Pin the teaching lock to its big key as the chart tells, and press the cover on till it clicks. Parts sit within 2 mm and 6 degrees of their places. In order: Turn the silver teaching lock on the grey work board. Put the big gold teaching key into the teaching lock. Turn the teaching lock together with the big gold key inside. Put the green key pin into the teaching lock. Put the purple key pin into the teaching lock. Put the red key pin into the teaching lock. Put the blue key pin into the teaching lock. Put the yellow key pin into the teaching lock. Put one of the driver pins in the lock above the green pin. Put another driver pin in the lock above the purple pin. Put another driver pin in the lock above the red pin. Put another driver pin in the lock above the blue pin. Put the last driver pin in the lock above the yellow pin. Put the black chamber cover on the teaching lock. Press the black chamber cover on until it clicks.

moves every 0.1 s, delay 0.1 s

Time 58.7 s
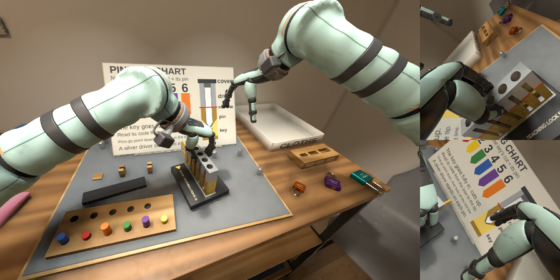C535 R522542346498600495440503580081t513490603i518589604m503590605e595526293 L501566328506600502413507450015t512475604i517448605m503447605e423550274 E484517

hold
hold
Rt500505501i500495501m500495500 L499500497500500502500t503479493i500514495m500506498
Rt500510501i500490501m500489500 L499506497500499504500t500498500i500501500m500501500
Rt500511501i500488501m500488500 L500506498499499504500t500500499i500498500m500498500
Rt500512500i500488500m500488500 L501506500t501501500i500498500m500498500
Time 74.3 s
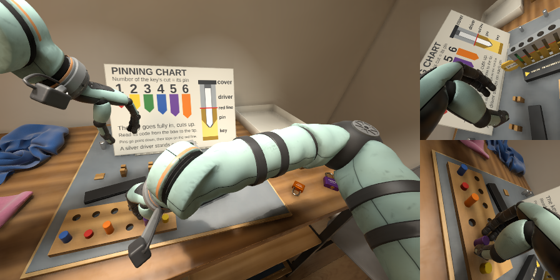C534 R475582297500600500418500558012t513527605i518551606m503551606e565537307 L459548322500600503449502414036t513485605i518436605m503436606e395534257 E484517

hold
Rt500502500i500498499
Rt500503499i500497499
Rt500505499i500496499m500499500
Ri500496499m501498500
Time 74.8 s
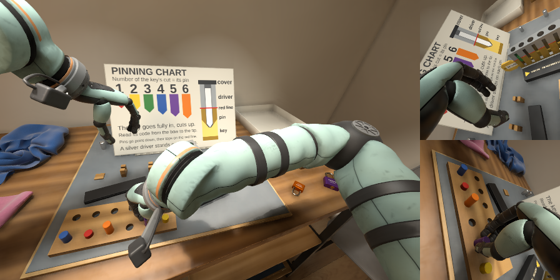C534 R475582297500600500418500558009t513528605i518549605m503549605e565537307 L459548322500600503449502414036t513485605i518436605m503436606e395534257 E484517

Rt500506498m501497499
Rm501496499
Rm500495498
R501497499t499506498
R501490499
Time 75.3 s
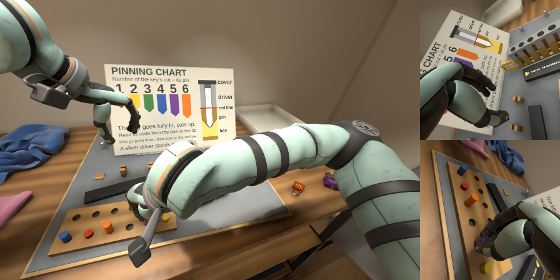C534 R475582297500600500418500558007t513528604i518548605m504548606e565537307 L459548322500600503449502414036t513485605i518436605m503436606e395534257 E484517

R501482501
R506477509e508495498
R511476518
R517475529
R522474536
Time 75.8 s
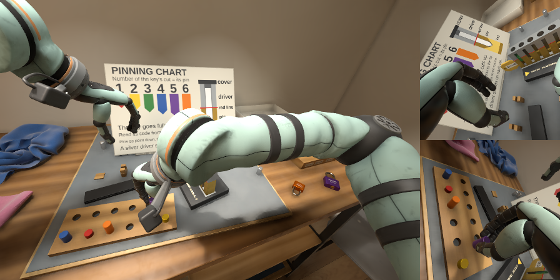C534 R479570305500600500418500558007t513528604i518548605m504548606e572533305 L459548322500600503449503414036t513485605i518436605m503436606e395534257 E484517

R524474539
R524473540
R523473539
R522474538
R519480532
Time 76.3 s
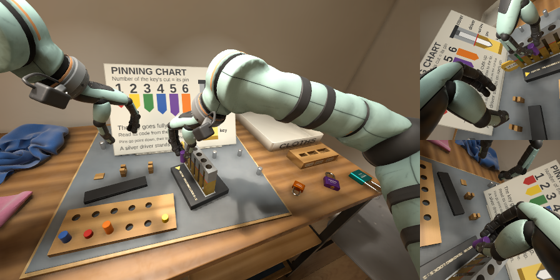C534 R492556327500600499418500557007t513528604i518548605m504548606e582531302 L459548322500600503449503414036t513485605i518436605m503436606e395534257 E484517

R514488523
R508497512501500501500
R502505503
R500505499
hold
